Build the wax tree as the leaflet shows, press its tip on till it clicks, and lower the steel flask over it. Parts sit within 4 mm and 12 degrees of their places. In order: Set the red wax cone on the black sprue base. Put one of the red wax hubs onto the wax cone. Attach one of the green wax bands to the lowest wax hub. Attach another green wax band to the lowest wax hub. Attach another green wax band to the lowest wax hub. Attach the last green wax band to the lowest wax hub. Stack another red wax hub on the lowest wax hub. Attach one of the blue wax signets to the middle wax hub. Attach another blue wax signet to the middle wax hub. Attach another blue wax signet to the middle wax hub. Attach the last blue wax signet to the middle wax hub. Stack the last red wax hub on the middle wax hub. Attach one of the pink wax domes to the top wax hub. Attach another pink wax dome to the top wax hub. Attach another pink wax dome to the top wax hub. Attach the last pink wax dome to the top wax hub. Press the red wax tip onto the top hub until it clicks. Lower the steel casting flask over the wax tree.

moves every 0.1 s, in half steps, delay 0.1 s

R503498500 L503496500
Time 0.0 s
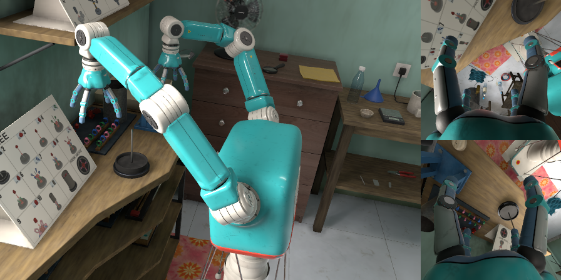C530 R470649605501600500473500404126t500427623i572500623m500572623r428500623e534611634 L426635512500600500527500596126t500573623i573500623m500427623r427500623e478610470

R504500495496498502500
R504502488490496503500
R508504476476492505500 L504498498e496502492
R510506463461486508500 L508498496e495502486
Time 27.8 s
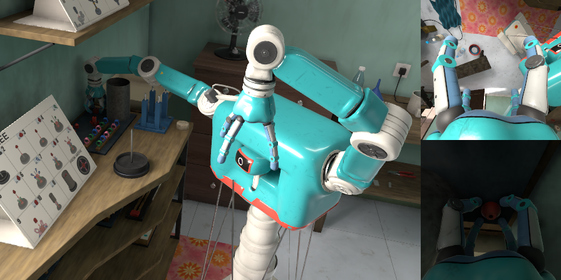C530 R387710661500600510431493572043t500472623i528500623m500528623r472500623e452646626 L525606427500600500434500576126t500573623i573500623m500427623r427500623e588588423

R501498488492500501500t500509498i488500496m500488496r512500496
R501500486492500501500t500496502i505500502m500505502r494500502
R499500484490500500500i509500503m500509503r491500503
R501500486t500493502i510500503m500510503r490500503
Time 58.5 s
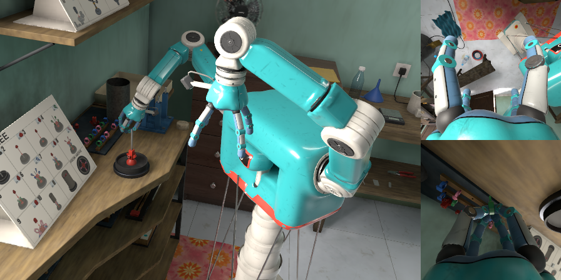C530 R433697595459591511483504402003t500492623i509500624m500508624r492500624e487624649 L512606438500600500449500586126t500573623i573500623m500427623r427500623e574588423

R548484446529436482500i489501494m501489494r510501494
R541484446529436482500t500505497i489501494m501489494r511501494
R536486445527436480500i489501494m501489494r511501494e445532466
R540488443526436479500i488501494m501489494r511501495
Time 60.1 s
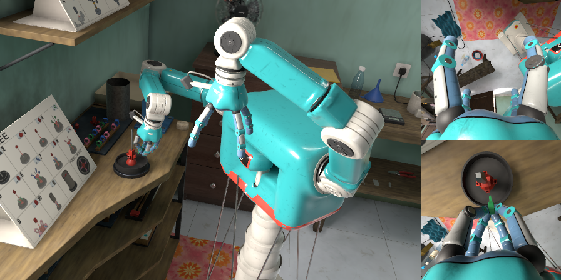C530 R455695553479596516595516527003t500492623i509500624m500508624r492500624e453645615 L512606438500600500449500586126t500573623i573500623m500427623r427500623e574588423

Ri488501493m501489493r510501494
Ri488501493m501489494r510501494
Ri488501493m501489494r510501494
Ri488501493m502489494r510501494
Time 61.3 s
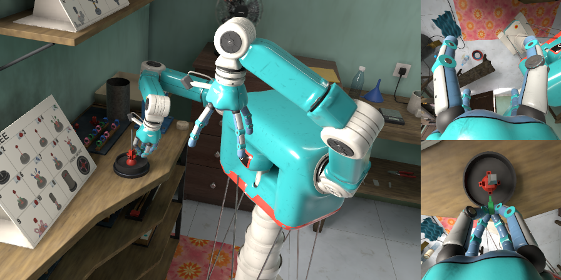C530 R455695553478596516595516528002t500492623i509500624m500508624r492500624e453646615 L512606438500600500449500586126t500573623i573500623m500427623r427500623e574588423

R499504504i488501494m502489494r510502495
R500500503i488501493m502489494r510502495
R498500503i488502493m502489494r510502495
R496502502i488502493m502489494r510502495
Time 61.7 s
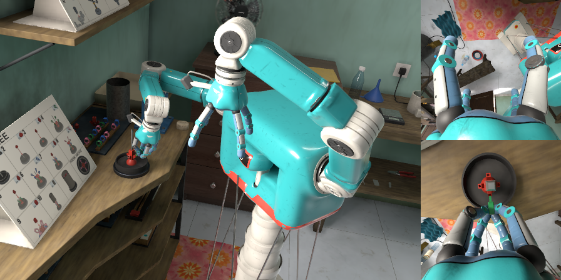C530 R454697553478596516595516528002t500492623i509500624m500508624r492500624e454646616 L512606438500600500449500586126t500573623i573500623m500427623r427500623e574588423

R495504504i488502493m502489494r510502495
R495506504i488502493m502489494r510502495
R495504504i488502494m502489494r510502495
R495504504i488502494m502489494r510502495
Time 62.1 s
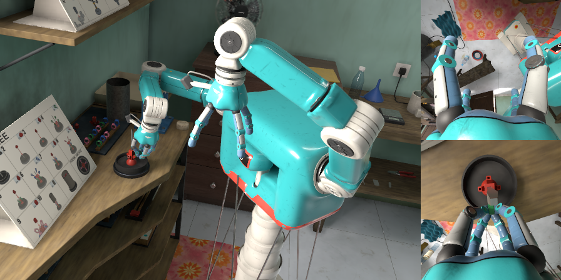C530 R453698554479596516595516528002t500492623i509500624m500508624r492500624e454647617 L512606438500600500449500586126t500573623i573500623m500427623r427500623e574588423

R498502503i488502494m502489494r510502495
R502498501i488502494m502489494r510502495
Ri488502494m502489494r510502495
Ri488502493m502489494r510502495
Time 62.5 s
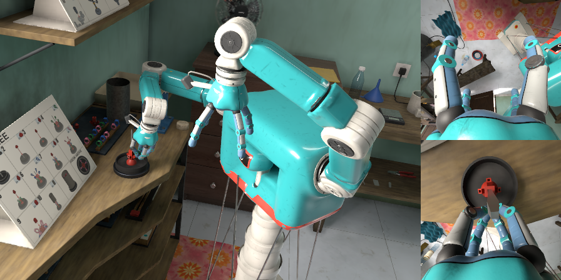C530 R452699554478596516595516528002t500492623i509500624m500508624r492500624e454647617 L512606438500600500449500586126t500573623i573500623m500427623r427500623e574588423

Ri488502493m502489494r510502495
Ri488502493m502489494r510502495
Ri488502494m502489494r510502495
Rt501504498i488502494m502489495r509502496
Rt500502499i494501498m501495498r504501498
Rt500499500i500500499m500500499r500500499
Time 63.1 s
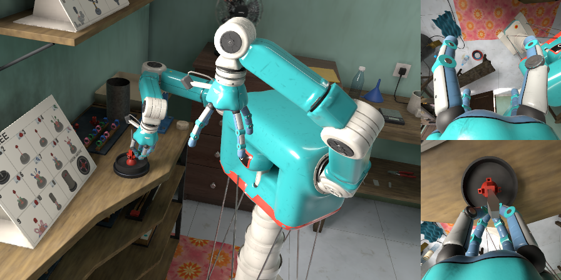C530 R452699554478596516595516528003t500492623i509500624m500508624r492500624e454647617 L512606438500600500449500586126t500573623i573500623m500427623r427500623e574588423

Rt500498500i502500500m500501500r498500500
Rt500497500i503500500m500503500r497500500
Rt500496500i504500500m500504500r496500500
Rt500492500i509500500m500509499r491500500
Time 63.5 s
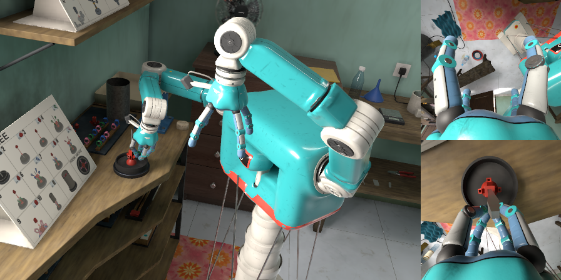C530 R452699554478596516595516528009t500489623i512500624m500511624r489500624e454647617 L512606438500600500449500586126t500573623i573500623m500427623r427500623e574588423

Rt500490500i512500499m500510499r490500499
Ri508500499
Rt500496500i504500500
Rm500502500
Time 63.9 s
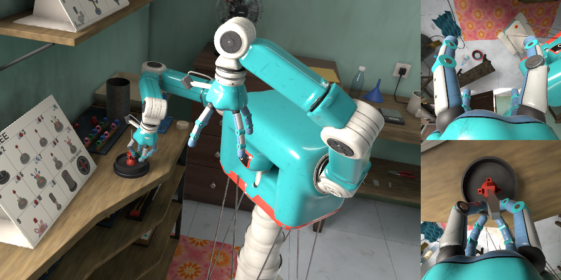C530 R452699554478596516595516528028t500479623i521500623m500521623r480500623e454647617 L512606438500600500449500586126t500573623i573500623m500427623r427500623e574588423

hold
Ri499500500
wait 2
R504486498t500495500i505500500m500505500r495500500
R505472496500502500500t500493500i507500500m500507500r493500500
R503454492496512505500
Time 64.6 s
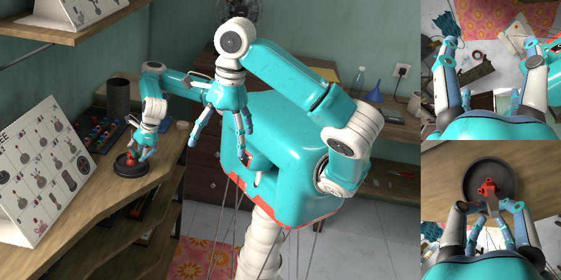C530 R452697554479596516595516528032t500477623i523500623m500523623r477500623e454646617 L512606438500600500449500586126t500573623i573500623m500427623r427500623e574588423

R500440490491524508500e502458491
R492426491488542513500e505442494
R485420494482558517500e509440494
R478424499480564517500e512450501
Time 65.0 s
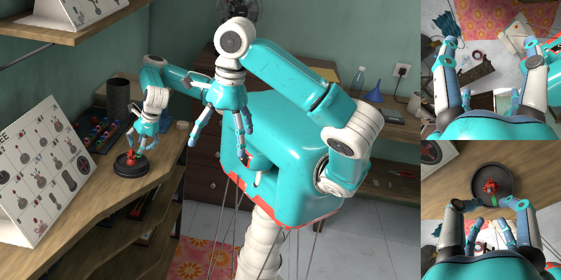C530 R451683552475596515597525503042t500472623i527500623m500528623r472500623e455635615 L512606438500600500449500586126t500573623i573500623m500427623r427500623e574588423

R474432505478566519500e514458505
R469446512478566519500e516462515
R464462521477566518500e518476526
R460482533475566516500
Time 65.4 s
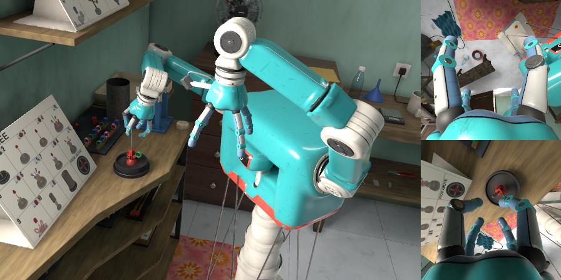C530 R445671553469594514584534458042t500472623i528500623m500528623r472500623e457628617 L512606438500600500449500586126t500573623i573500623m500427623r427500623e574588423

R456500542474564515500
R454516545474564515500
R455526544474564515500
R457536538472564514500
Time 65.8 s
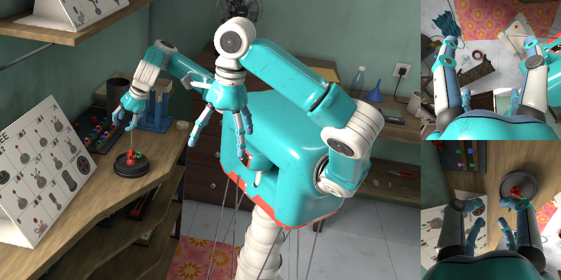C530 R434672562464592512542528414042t500472623i528500623m500528623r472500623e463629628 L512606438500600500449500586126t500573623i573500623m500427623r427500623e574588423

R458542533471564516500
R460542533471564516500
R463540532469564514500
R465540534468562513500
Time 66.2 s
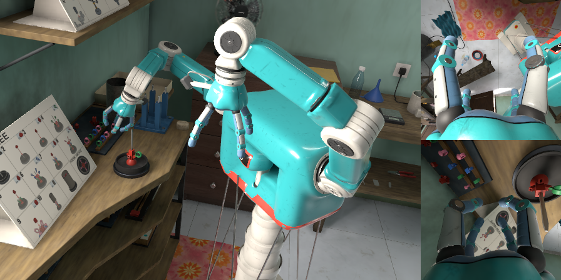C530 R425681570459591511493509401042t500472623i528500623m500528623r472500623e467632634 L512606438500600500449500586126t500573623i573500623m500427623r427500623e574588423

R466542535466562515500
R468544536466562515500
R468546536468562513500
R468544533469556512500
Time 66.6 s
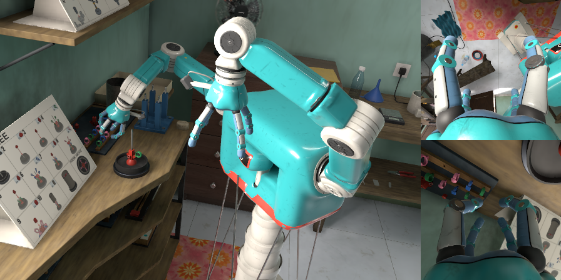C530 R417692577454588510449483416042t500472623i528500623m500528623r472500623e470634638 L512606438500600500449500586126t500573623i573500623m500427623r427500623e574588423

R470538530472548511500
R479528522481532508500
R488520513489516504500
R495510504496506502500
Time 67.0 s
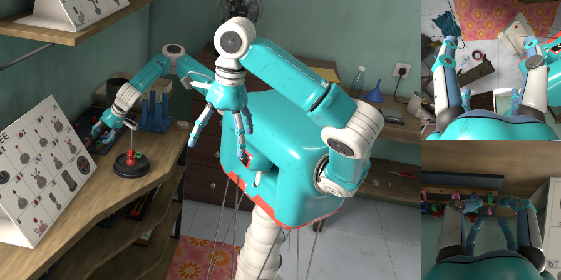C530 R411700583451587509428466440042t500472623i528500623m500528623r472500623e471636640 L512606438500600500449500586126t500573623i573500623m500427623r427500623e574588423

hold
R502496501
R502496501
hold
hold
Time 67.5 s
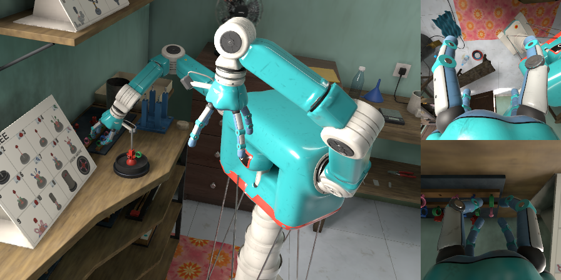C530 R410701583451587509427465441042t500472623i528500623m500528623r472500623e471636640 L512606438500600500449500586126t500573623i573500623m500427623r427500623e574588423

hold
R497504500t500506500i495500500m500494500r505500500
R492512501
R489518502t500506500i495500500r505500500
R489520502t500506500i494500500m500494500r505500500
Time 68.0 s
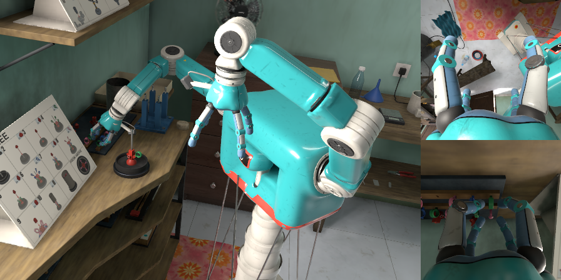C530 R409703583451587509427465441031t500478623i523500623m500523623r476500623e470638639 L512606438500600500449500586126t500573623i573500623m500427623r427500623e574588423

R492514504t500505500i495500500m500494500r505500500
R496508502t500506500i494500500m500494500r505500500
Rt500506500i494500500m500494500r506500500
R500498500t500506500i494500500m500494500r506500500
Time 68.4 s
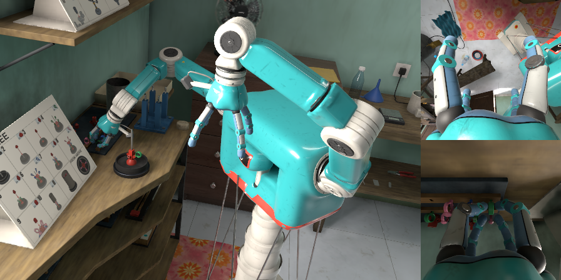C530 R407706584451587509427465441018t500485623i517500624m500517624r482500623e469639639 L512606438500600500449500586126t500573623i573500623m500427623r427500623e574588423

Rt500506500i494500500m500494500r506500500
Rt500506500i494500500m500494500r506500500
Rt500506499i494500499m500494499r506500499
Rt500506499i494500499m500493499r506500499
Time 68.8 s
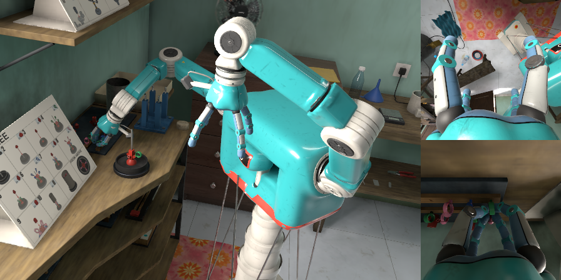C530 R407706584451587509427465441005t500492624i511500624m500510624r489500624e469639639 L512606438500600500449500586126t500573623i573500623m500427623r427500623e574588423

Rt500501499i497500499m500498499r506500499
Ri499500499r505500500
Rt500502499i496500498m500496498r501500499
Rt500506498i491500496m500490496r506500497
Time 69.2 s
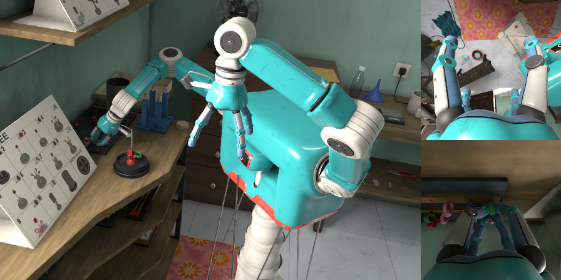C530 R407706584451587509427465441004t500492623i511500624m500510624r492500624e469639639 L512606438500600500449500586126t500573623i573500623m500427623r427500623e574588423

Rt500508497i489500495m500488495r508500495
hold
hold
R502486501
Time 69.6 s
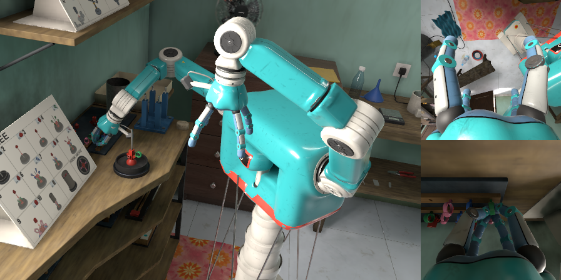C530 R407706584451587509427465441001t500494624i510500624m500509624r493500623e469639639 L512606438500600500449500586126t500573623i573500623m500427623r427500623e574588423

R504476501498502499500m500489494
R513466500490512497500
R524462498481524496500
R537462498472538491500
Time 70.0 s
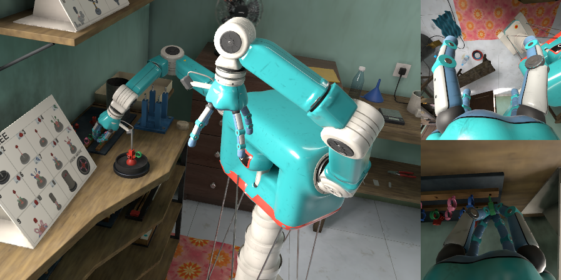C530 R410700583453588507422462451001t500494623i510500624m500509624r493500623e471636640 L512606438500600500449500586126t500573623i573500623m500427623r427500623e574588423

R547462498462550487500
R552468497459558484500
R555476496459560484500
R558482496462562484500
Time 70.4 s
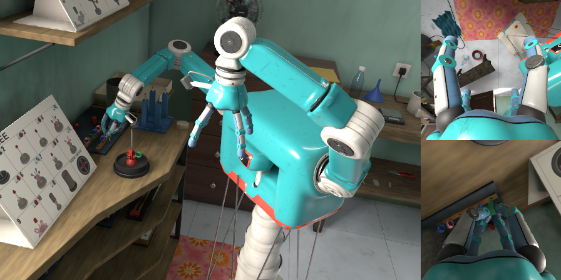C530 R421694582463593497407463499001t500494623i510500624m500509624r493500623e477631645 L512606438500600500449500586126t500573623i573500623m500427623r427500623e574588423

R556488495466564482500
R550490483469564482500t500505497i491500495m501491495r505500497
R546490469470564483500t500504498i492500497m501492496r504500498
R544492465472564481500m501492496
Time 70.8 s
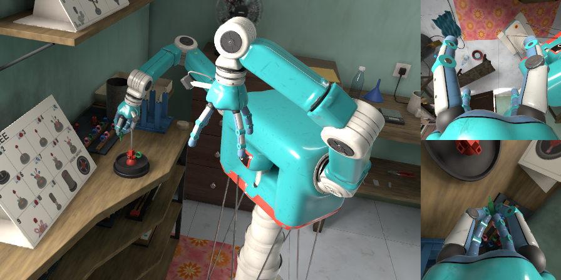C530 R432692578472596490416481551001t500494623i510500624m500509624r493500623e481628646 L512606438500600500449500586126t500573623i573500623m500427623r427500623e574588423

R544494468472564477500i492500496m501491495
R548498476472564474500m501492496
R549502482475564474500m501492495
R546504485476560475500m501492496
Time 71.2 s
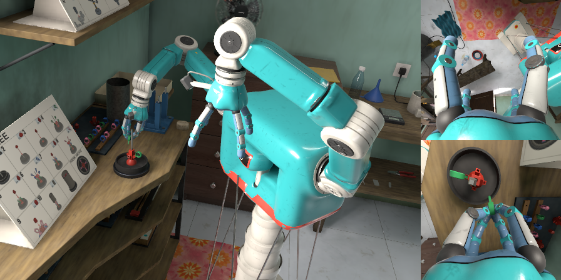C530 R443692572483597481450508586001t500494624i510500624m500509624r492500623e482627647 L512606438500600500449500586126t500573623i573500623m500427623r427500623e574588423

R540506487482550477500m501492496
R527512490489534484500m501492496
R512514491494518491500m501491496
R504508495m501491496
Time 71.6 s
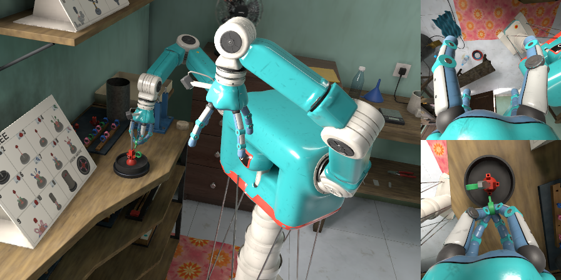C530 R449694569489596476476521595001t500494624i510500624m500509624r492500623e482627647 L512606438500600500449500586126t500573623i573500623m500427623r427500623e574588423

Rm501491496
Rm501491496
Rm501491495
Rm501491495
Rm501491495
Rm501492496
Rm501492496
Rm501492496
Rm502492496
R502498501m502492496r504500498
R502502501500502503500m502492496
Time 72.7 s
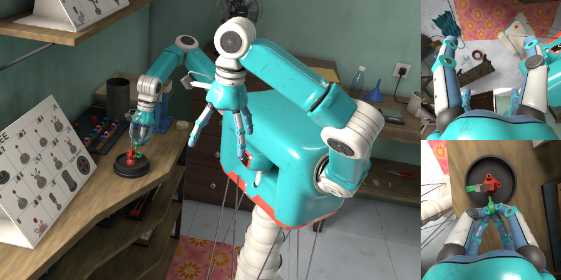C530 R449695569489596476477521595001t500494624i510500624m500509624r492500623e482627647 L512606438500600500449500586126t500573623i573500623m500427623r427500623e574588423

R502508501502506504500m502492496
R502508501503506502500m502492496
R500504500m502492496
R501502498502500501500m502491496
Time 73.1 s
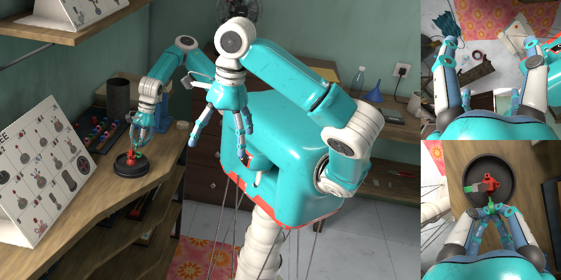C530 R449696569487597478480520596001t500494624i510500624m500509624r492500623e481628647 L512606438500600500449500586126t500573623i573500623m500427623r427500623e574588423

R500502497m502491496
R498502496m502491495
R498504496m502491495
R498504493m502491495
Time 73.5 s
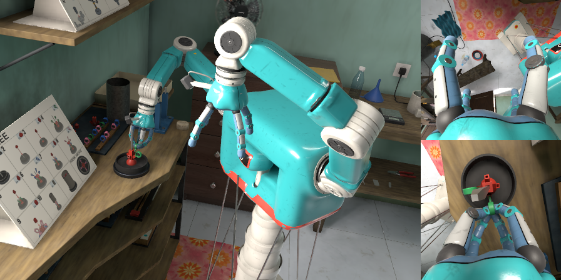C530 R448697568486597478479519596001t500494624i510500624m500509624r492500623e480629646 L512606438500600500449500586126t500573623i573500623m500427623r427500623e574588423

R498504493m502492496
R499502494m502492496
Rm502491496
R502498501m502491495
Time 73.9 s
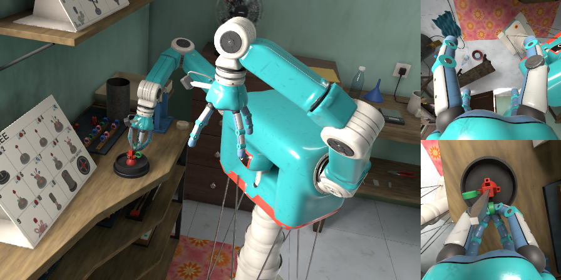C530 R448699567486597478479519596001t500494623i510500624m500509624r492500623e478630645 L512606438500600500449500586126t500573623i573500623m500427623r427500623e574588423

Rt501504497i491500495m502490494
Rm502490494
Rm502491495
Rm502491496
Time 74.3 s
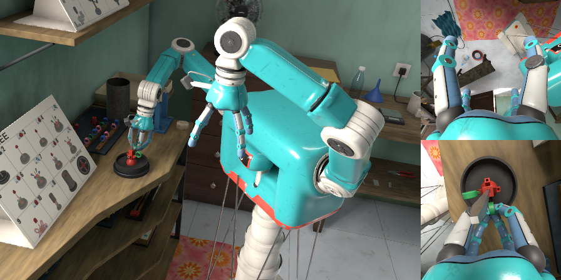C530 R448699567486597478479519596001t500494623i510500624m500509624r492500623e479630645 L512606438500600500449500586126t500573623i573500623m500427623r427500623e574588423

Rm502491496
Rt500503499i494500497m501494497r503500498
Rt500501500i498500500m500498499r501500500
Rt500499500i501500500m500501500r499500500
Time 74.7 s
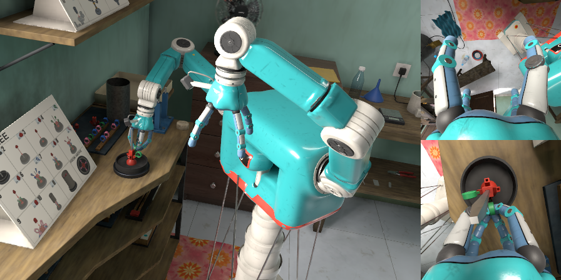C530 R448699567486597478479519596002t500494623i510500624m500509624r492500623e479630645 L512606438500600500449500586126t500573623i573500623m500427623r427500623e574588423

Rt500498500i502500500m500502500r498500500
Rt500496499i504500499m500503499r496500499
Rt500494500i505500500m500504499r495500500
Rt500486500i512500499m500510499r489500500
